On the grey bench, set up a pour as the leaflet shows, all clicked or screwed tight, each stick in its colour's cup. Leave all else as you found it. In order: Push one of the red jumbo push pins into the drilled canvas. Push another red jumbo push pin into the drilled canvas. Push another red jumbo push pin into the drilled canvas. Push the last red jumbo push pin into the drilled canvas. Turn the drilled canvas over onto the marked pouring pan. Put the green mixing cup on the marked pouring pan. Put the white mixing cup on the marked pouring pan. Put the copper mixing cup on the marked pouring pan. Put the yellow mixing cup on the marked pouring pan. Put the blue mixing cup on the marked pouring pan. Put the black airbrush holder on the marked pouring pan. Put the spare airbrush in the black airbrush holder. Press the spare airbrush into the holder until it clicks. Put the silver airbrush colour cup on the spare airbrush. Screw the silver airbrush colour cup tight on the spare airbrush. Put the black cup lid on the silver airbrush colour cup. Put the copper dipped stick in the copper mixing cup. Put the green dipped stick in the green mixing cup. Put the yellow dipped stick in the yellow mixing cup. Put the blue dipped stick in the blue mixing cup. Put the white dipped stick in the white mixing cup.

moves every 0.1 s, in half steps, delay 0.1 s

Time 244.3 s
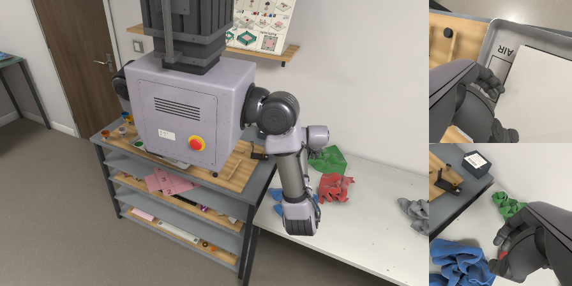C538 R606694466496600492538509592022t515529624i522565625m505565625r489540566l473538559e575671375 L463731555482579558448442563060t515491624i524416625m505415625r489460566l473462559e446674467

L443492518496470478500
L446492517497470476500
L444492516497468476500
L444492516496468478500
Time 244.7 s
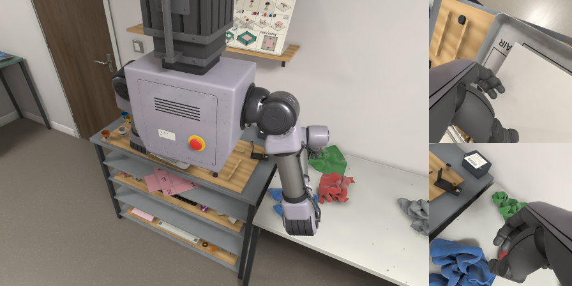C538 R606694466496600492538509592022t515529624i522565625m505565625r489540566l473538559e575671375 L453729558483583553430452553060t515491624i524416625m505415625r489460566l473462559e434672470

L444490516496470478500
L444492516497470476500
L444492516497470476500
L444492516496470478500
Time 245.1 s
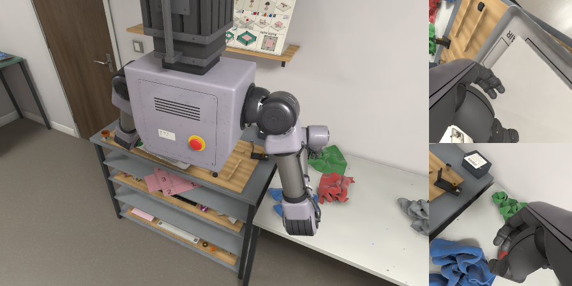C538 R606694466496600492538509592022t515529624i522565625m505565625r489540566l473538559e575671375 L440728561486588546411469534060t515491624i524416625m505415625r489460566l473462559e415666472

L443492515496470478500
L443492515496470478500
L444492516496470478500
L447492515498472478500
